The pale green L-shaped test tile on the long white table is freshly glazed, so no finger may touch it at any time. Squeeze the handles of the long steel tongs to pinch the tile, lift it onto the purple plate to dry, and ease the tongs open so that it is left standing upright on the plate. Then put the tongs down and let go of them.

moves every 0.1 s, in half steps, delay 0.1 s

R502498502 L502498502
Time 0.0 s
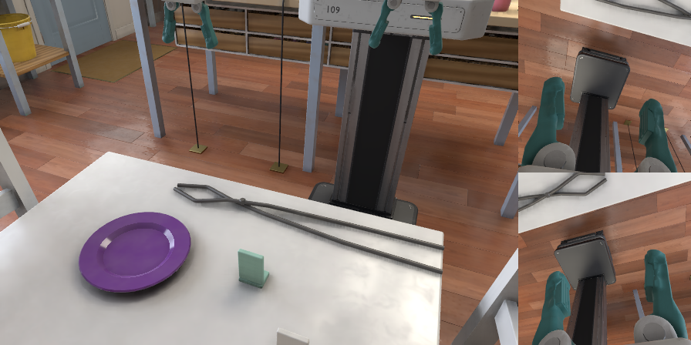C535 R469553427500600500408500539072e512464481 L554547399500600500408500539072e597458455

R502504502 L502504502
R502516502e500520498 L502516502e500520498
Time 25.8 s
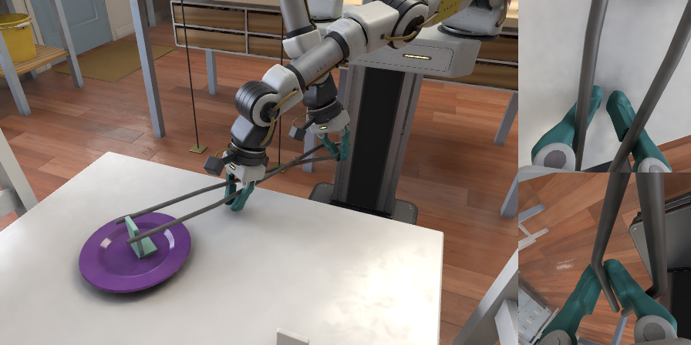C535 R544616429539590480429543555000e505499470 L486620394475596485440497580005e563546443

L502498502500500502500
hold
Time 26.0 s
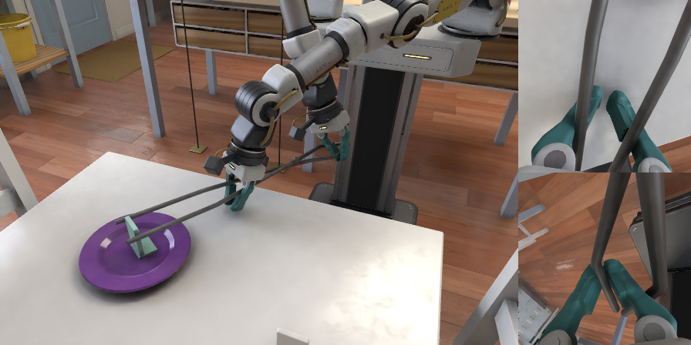C535 R544616429539590480429543555000e505499470 L486620394475596485440497580015e563546443

hold
hold
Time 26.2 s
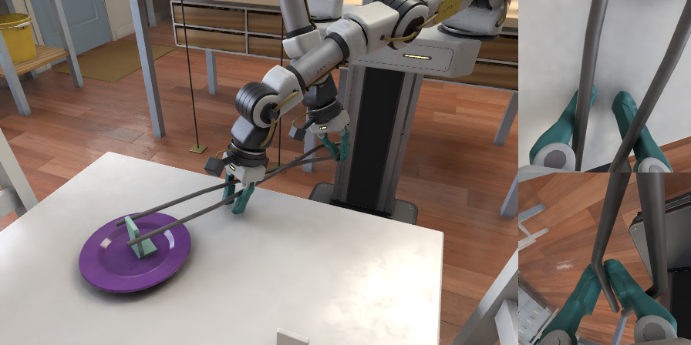C535 R544616429539590480429543555000e505499470 L486620394475596485440496580017e563547443

L505494503500500500510
hold
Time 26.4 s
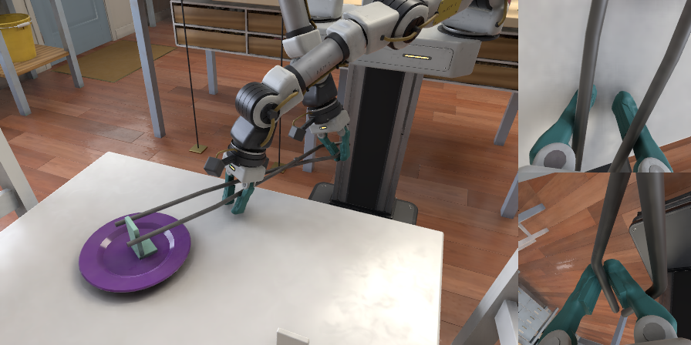C535 R544616429539590480429543555000e505499470 L486620394475596485440496580027e563546443

hold
hold
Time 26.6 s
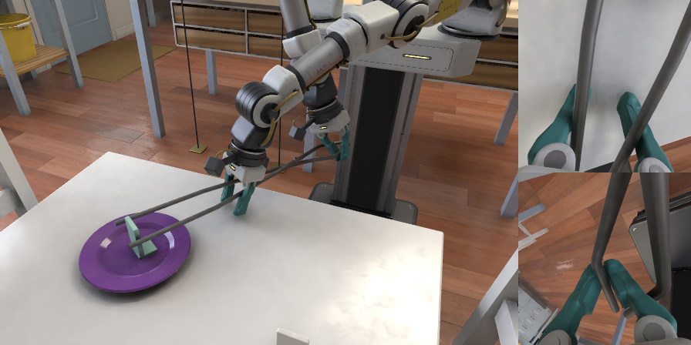C535 R544616429539590480429543555000e505499470 L486620394475596485440497580027e563546443

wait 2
R502492502 L505492503
R503488504 L505488503
R505478505 L507476505
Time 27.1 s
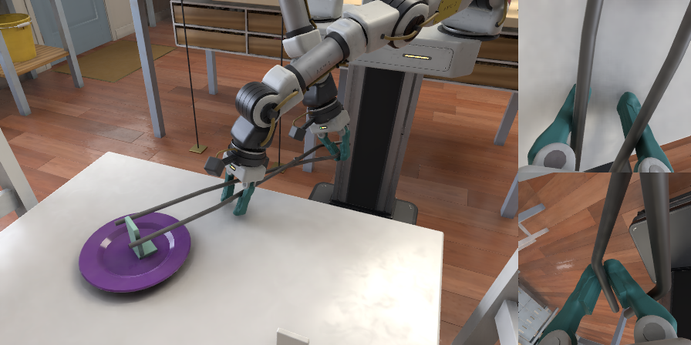C535 R544615429539590480429543555000e505498470 L486620394475596485440497580027e563544443

R507472505 L509468506
R509468504 L509462506
